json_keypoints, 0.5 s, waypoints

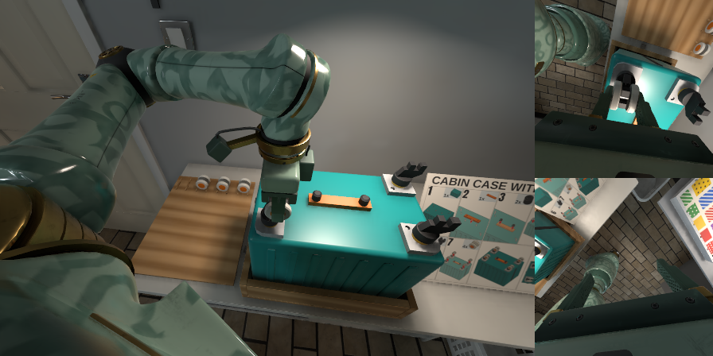R 415 -390 501, 0 0 -100, 0 -100 0, 110. L 339 179 324, 0 0 -100, 84 55 0, 37. Base. Head 38 45. Camera 142 51 625, 56 43 -71, 61 -79 0
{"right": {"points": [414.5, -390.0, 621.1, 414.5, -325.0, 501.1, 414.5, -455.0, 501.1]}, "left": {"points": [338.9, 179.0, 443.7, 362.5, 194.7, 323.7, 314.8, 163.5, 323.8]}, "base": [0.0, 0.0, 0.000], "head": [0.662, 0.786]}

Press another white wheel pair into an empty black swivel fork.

{"right": {"points": [415.0, -390.7, 620.4, 415.0, -325.6, 500.4, 415.1, -455.6, 500.4]}, "left": {"points": [339.4, 178.6, 444.9, 368.3, 197.7, 324.8, 309.7, 159.3, 325.1]}, "base": [0.0, 0.1, 0.000]}
